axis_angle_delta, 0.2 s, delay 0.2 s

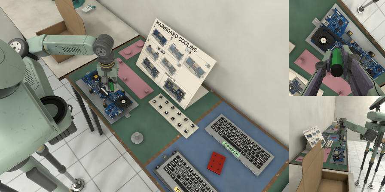R 526 88 155, 0 0 -100, -69 72 0, 20. Base. Camera 223 -519 974, 38 45 -81, 77 -64 0

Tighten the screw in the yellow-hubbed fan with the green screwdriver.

position: 0.2 3.3 0.0; rotation: 0.00 0.00 1.00 51.9; gripper: 0.0
base: 0.0 0.0 0.0
